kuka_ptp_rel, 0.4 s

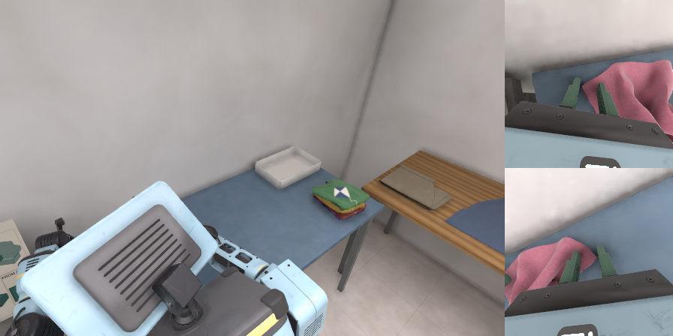R joints 120 -10 -76 25 52 -65 51, 794 -23 17, 56 -4 -83, -18 -98 -7, 31. L joints 117 15 -68 37 76 -58 -7, 821 183 18, 53 -28 -80, -42 -91 4, 31. Torso joints 273. Base. Camera -144 67 911, 64 -51 -57, -61 -79 2

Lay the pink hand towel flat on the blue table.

R: PTP_REL {A1 0.30, A2 -2.23, A3 0.35, A4 -3.77, A5 0.11, A6 1.30, A7 -1.12}
R: GRIP(17.3)
L: PTP_REL {A1 -0.05, A2 -0.07, A3 -0.35, A4 1.09, A5 -0.47, A6 -0.43, A7 1.33}
L: GRIP(18.0)
